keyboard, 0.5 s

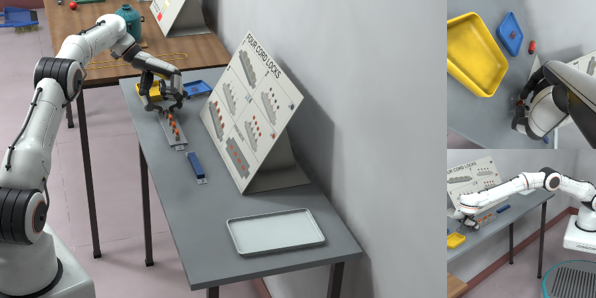R -156 1062 1824, 15 83 -53, 96 1 28, 6, tips 24 46 154, 25 86 157, 9 62 97, -14 59 86, -30 57 78. Base. Camera 1077, 1 55 84, 100 -1 0

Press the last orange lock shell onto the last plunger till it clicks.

> d1 f2 s1 i17 e1 j8 index 0 1 0 middle 0 -1 6 ring 0 0 5 little -1 0 3
